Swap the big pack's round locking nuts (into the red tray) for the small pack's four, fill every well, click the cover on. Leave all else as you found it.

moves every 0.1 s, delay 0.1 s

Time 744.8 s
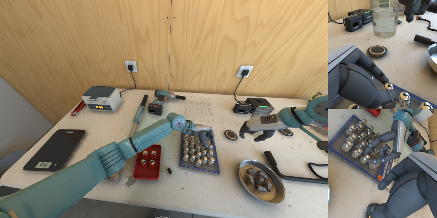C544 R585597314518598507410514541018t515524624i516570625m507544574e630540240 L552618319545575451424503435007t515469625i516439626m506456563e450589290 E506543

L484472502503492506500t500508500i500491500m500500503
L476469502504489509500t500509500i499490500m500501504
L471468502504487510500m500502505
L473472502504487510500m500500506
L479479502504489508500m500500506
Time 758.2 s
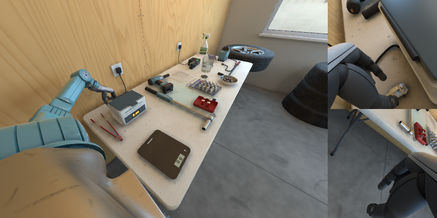C544 R617597241518598494456514589018t515524624i516570625m507544574e606540154 L410620393506597477449483415020t515478625i515429626m507456574e399573314 E545543

L502522499500500500500
L501516498t500496500i500505500
L500511498t500494500i500507500
L500507499i500507500
Lt500495500i501507500
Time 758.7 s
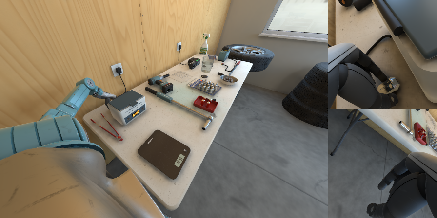C544 R617597241518598494456514589018t515524624i516570625m507544574e606540154 L410628392507597477449484415012t515473625i515435626m507456574e401576314 E545543

Lt500495500i501507500
Lt500495500i501507500
Lt500497499i500505498
Lt500491497i501511496m500500498
Lt501485495i502516494m500500497
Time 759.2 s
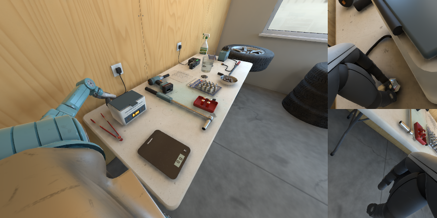C544 R617597241518598494456514589018t515524624i516570625m507544574e606540154 L410628392507597477449484415008t515471625i515440626m507456575e401576314 E545543

Lt502482494i503516494m500500497
Li503517494m500500497
Lm500500497
L500497499m500500497
L500491500i503518493m500500497
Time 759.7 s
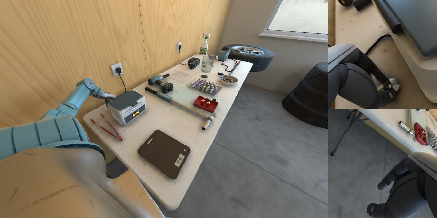C544 R617597241518598494456514589018t515524624i516570625m507544574e606540154 L410628392506597477449483415006t515468624i516440626m507456569e401576314 E545543

L499479501t501487496i503516494m500500497
L499468501t501492498i502511497m500500497
L499459501t500493498i501510497m500500497
L498452502t501491498i501511497m500500497
L498449502t501489497i502513495m500500497
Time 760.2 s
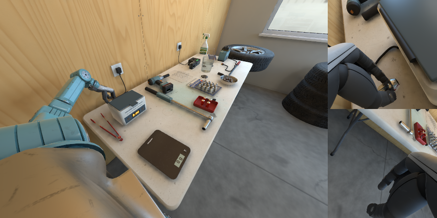C544 R617597241518598494456514589018t515524624i516570625m507544574e606540154 L410612392506597477449484415007t515469624i516440626m507456565e398572314 E545543

L500450501t501486497i502515495m500499498
L508455497501503502500t502485495i503516494
L518462492502505503500t502483495i503517494
L531473485503508505500
L542483479505510507500i502518493e496505492
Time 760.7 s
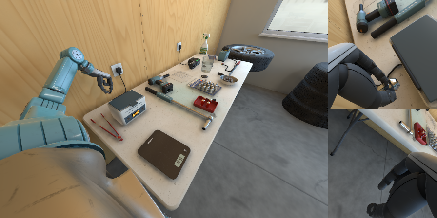C544 R617597241518598494456514589018t515524624i516570625m507544574e606540154 L417588389500598480444484419006t515469624i516440626m507455563e396565316 E545543

L549491475506511507500e496507491
L552495474506512507500
L552499474507513506500
L552500474507513506500
L552502473507513506500
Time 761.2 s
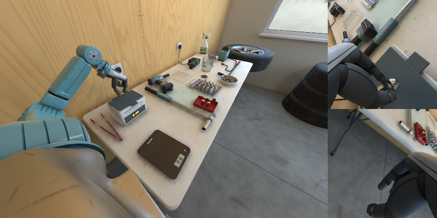C544 R617596240518598494456514589018t515524624i516570625m507544574e606540154 L443585376483598495430485431006t516469624i516440626m507455563e395567313 E545543

L552504473508513506500
L549508475508512505500
L544511478507511504500
L533511483504508502500
L521509489503505501500e501490506
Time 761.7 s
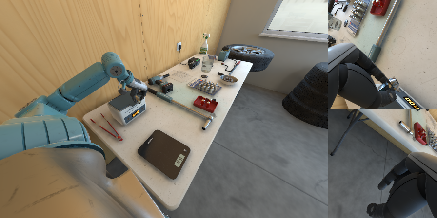C544 R617596240518598494456514589018t515524624i516570625m507544574e606540154 L466589365474596512419485444006t516469624i516440626m507455563e397562318 E545543

L510506495
hold
hold
hold
L500499500500501500500 B501499500
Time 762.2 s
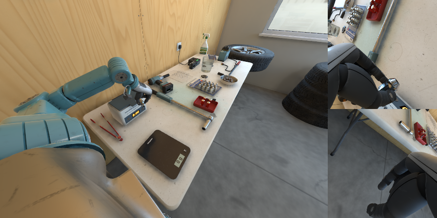C544 R617597240518598494456514589018t515524624i516570625m507544574e606540154 L469590363474596514418486445006t516469624i516440626m507455563e397561319 E545543

B505494500
L501500500 B513485500
B521474500
B529465500
B534459500
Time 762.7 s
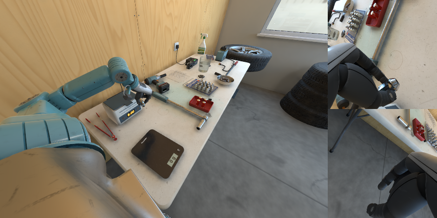C544 R617596240519598494456514589018t515524624i516570625m507544574e606540154 L469590364475596514417486446006t516469624i516440626m507455563e397561319 E545543

B537455500
B537455500
B536457500
B531462500
B525470500
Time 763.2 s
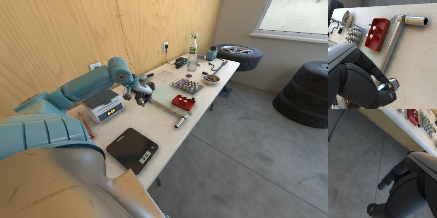C544 R617597240518598494456514589018t515524624i516570625m507544574e605540154 L469590363474596514417486446006t516469624i516440626m507455563e396561319 E545543

B517479500
B509490500
B504498501
B505500504
B511497508
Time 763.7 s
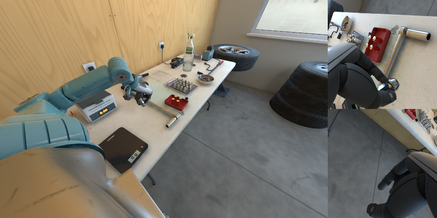C544 R617596241518598494456514589018t515524624i516570625m507544574e606540154 L469590364474596514417486446006t516469624i516440626m507455563e397561319 E545543

B519495513
B525493517
B531492521
B536491524
B541490528
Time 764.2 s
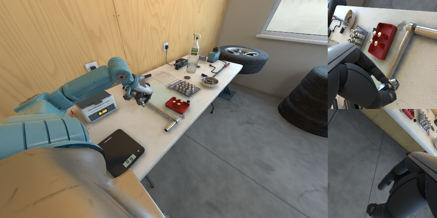C544 R617596241518598494456514589018t515524624i516570625m507544574e606540155 L469590364475596514417486446006t516469624i516440626m507455563e397561319 E545543

B546489532
B551488535
B555487537
B558486539
B561486542
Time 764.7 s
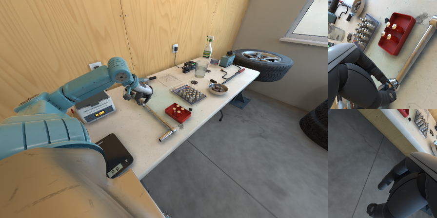C544 R617596241518598494456514589018t515524624i516570625m507544574e606540155 L469590364475596514417486446006t516469624i516440626m507455563e397561319 E545543

B563486544
L500500501 B565485545
B567485546
B569485547
B569485547
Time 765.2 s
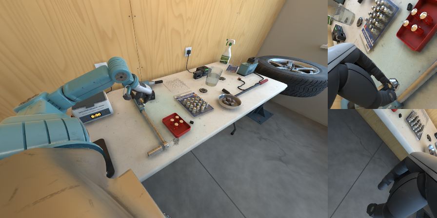C544 R617597241518598494456514589018t515524624i516570625m507544574e606540155 L469590364475596514417486446006t516469624i516440626m507455563e397561319 E545543

B569485547
B568485546
B567485546
B565485545
B562485543
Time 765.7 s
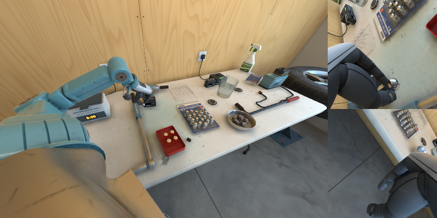C544 R617597240518598494455514589018t515524624i516570625m507544574e606540154 L469590364474596514417486446006t516469624i516440626m507455563e397561319 E545543

B559486541
B557487538
B553488536
B548489533
B544489530
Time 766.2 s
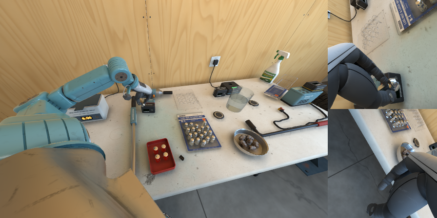C544 R617597240518598494455514588018t515524624i516570625m507544574e606540154 L469590364474596514417486446006t516469624i516440626m507455563e396561318 E545543

B539490527
B533492523
B528493519
B522494516
B516496512
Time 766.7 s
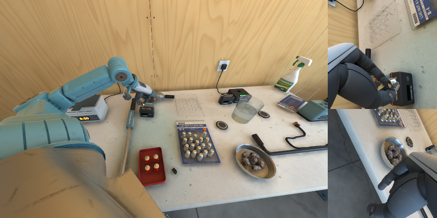C544 R617596240518598494456514589018t515524624i516570625m507544574e604540153 L469590364474596514417486446006t516469624i516440626m507455563e396561318 E545543

B510498507
B505499503
hold
hold
hold
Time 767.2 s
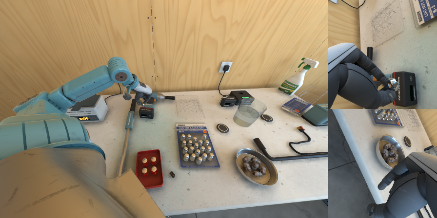C544 R617596241518598494456514589018t515524624i516570625m507544574e606540155 L469590364474596514417486446006t516469624i516440626m507455563e397561319 E545543

hold
hold
Le502504500
Le505514499
Le509522499
Le512526499
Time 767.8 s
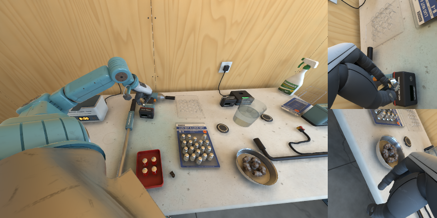C544 R617597241518598494456514589018t515524624i516570625m507544574e606540154 L469590364474596514417486446006t516469624i516440626m507455563e398564319 E545543

Le515527499
Le517527499
Le520527499
Le516520499
hold
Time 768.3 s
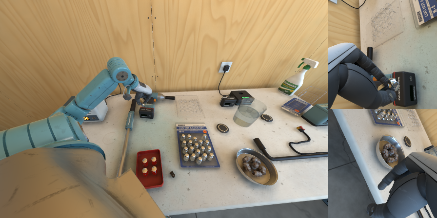C544 R617597241518598494456514589018t515524624i516570625m507544574e606540154 L469590364475596514417486446006t516469624i516440626m507455563e408580318 E545543

hold
R498492502 L507499502501501500500
R496482505 L517497503502502500500
R491471512499499500500 L531496501505505500500
R485464519499498500500 L543497497507508500500
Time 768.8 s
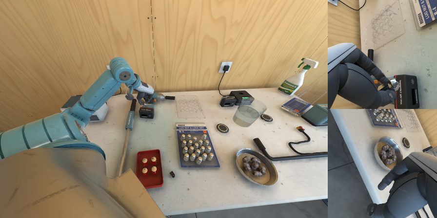C544 R616592242518598494455514588018t515524624i516570625m507544574e607538156 L474590365475595517416487448006t516469624i516440626m507455563e410577322 E545543

R479463527498497500500 L550498491509510500500e523494522
R474467533498497501500 L552500485511511500500e531504518
R471472538498497501500 L553502480512512499500e536512513
R469477540498496500500 L553502476512513499500e539516509
R467481541497496500500 L552503474512513499500e542518505
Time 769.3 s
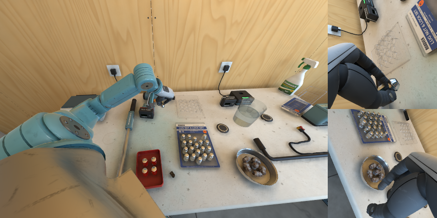C544 R605575257518598492451516586018t515524624i516570625m507544574e611533171 L498589360478590537408493461006t516469624i516440626m507455563e423577330 E545543

R467484542497496500500e501484550 L550504473512513499500
R466488543498496500500e497485551 L549505471512514499500
R465491544498496501500e493488551 L547506470512514500500
R466494544498496501500e488489554 L546507469513513500500t500484495
R466496544498495500500 L545507467513513499500
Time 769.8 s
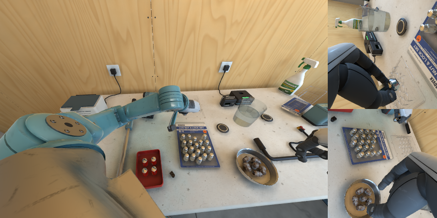C544 R586567279519597488445521581018t515524624i516570625m507544574e610524199 L525591346490579560401500484006t516469624i516440626m507455563e446586331 E545543

R465500543498495500500 L543509464512514500500
R465502544498496500500 L539509463512514500500
R465506543498496500500e473499547 L532510462511512499500
R466510543499496500500e469502547 L523511462510511500500
R468516541499496500500e467507544 L512510470507508500500t501487496i503516494
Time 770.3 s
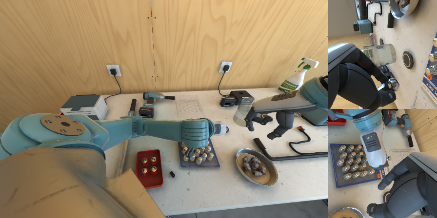C544 R568567303519597484438525575018t515524624i516570625m507544574e599522228 L547596327506563577400501507006t515469624i516440626m507455563e463592324 E545543

R470523539499496500500e466513540 L504507480504505500500t501492498i502511496
R474530533499497500500e469517533 L501504489t501494498i502509497
R480535525499498500500
R488530516 Lt500492498
R494522509501499500500
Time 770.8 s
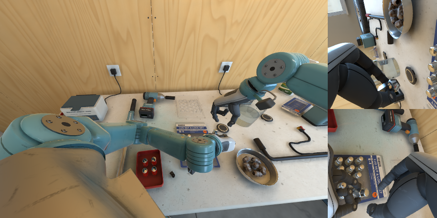C544 R552582322520596481434527570018t515524624i516570625m507544574e580531249 L551598317512557581401499516008t515470624i516441625m507455563e467595321 E545543

R498512503
hold
R501500500500500500500
hold
hold
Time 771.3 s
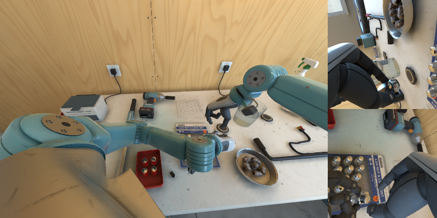C544 R551586324520596482433527569018t515524624i516570625m507544574e579533250 L551598318513557581401500516008t515470624i516441626m507455563e467595321 E545543

R500503498501500500500
R501507496502500500500
R502511494503500501500
R501513494503501501500t500502500i499499500 Lt502491498
R500512495t500504500i499497500
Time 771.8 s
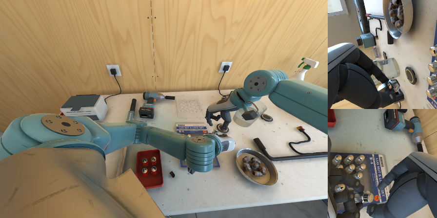C544 R551589323520597485433525570018t515524624i516570625m507544574e582534247 L551598318513557581401500516008t515470624i516441626m507455563e467595321 E545543

R500508497t500504500
Rt500504500i500496500
Rt500504500i500496500
Ri500496500
Rt500503500i500496500
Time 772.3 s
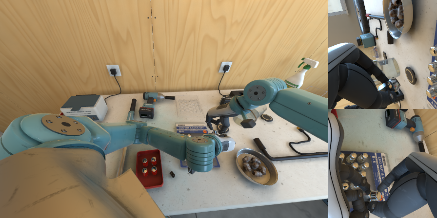C544 R551592321519597486434524571009t515530624i515565625m507544574e584536246 L551598318512557581401500516008t516470624i516441626m507455563e467595321 E545543

Rt500503500i500496500
Rt500503500i501496500
Rt500504500i500499500
Rt500502499i500497499
Rt500508497i501491497m500500498
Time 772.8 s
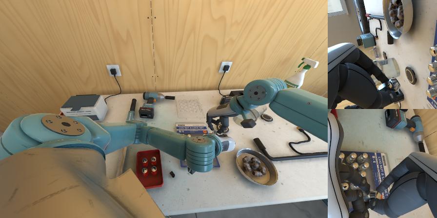C544 R551592321519597486434524571005t515533624i515562626m507544574e584536246 L551598318512557581401500516008t516470624i516441626m507455563e467595321 E545543

Rt502513495i503484494m500500497
Rt502515495i503484494m500500497 Lt500494499i500506498
R500499500m500500497 L500499500t500498500i500502500
R500497500m500500497 L500498500t500501500i500499500
Ri502485495m500500497 Lt500501500
